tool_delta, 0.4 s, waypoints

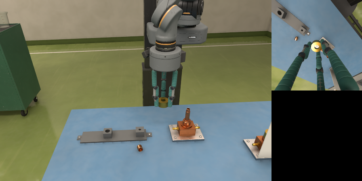R 87 408 621, 0 100 0, 11 0 99, 40. Base. Camera 554, -2 50 86, 100 3 0

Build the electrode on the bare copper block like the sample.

R420496482500499433491
